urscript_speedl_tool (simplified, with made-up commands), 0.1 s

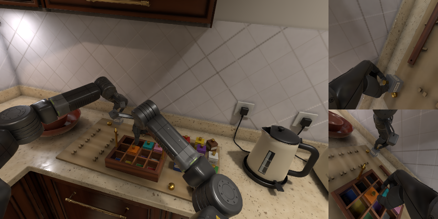R -79 466 561, -10 100 1, -8 -2 100, 10, tips 15 29 124, 15 65 125, 7 45 64, -10 42 58, -22 41 52. L -209 474 779, -28 94 20, -59 0 -81, 3, tips 15 -33 125, 16 -58 126, 6 -45 64, -10 -43 57, -21 -41 52. Base. Camera 588, 4 49 87, 100 -8 0

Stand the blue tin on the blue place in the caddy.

right: speedl(in_tool([-0.205, 0.025, -0.109, -0.01, 0.06, 0.18]), a=5)
right: rq_move(219)
right: set_thumb([0.000, 0.000, 0.000])
right: set_index([0.000, 0.000, 0.000])
right: set_middle([0.000, -0.009, 0.021])
right: set_ring([0.001, -0.003, 0.018])
right: set_little([0.000, 0.000, 0.000])
left: speedl(in_tool([0.152, 0.091, -0.129, -0.03, 0.02, 0.01]), a=5)
left: rq_move(255)
left: set_thumb([0.000, -0.015, -0.005])
left: set_index([0.000, 0.011, -0.005])
left: set_middle([0.000, 0.000, 0.000])
left: set_ring([0.000, 0.000, 0.000])
left: set_little([0.000, 0.000, 0.000])
set_base([0.000, 0.000, 0.00])
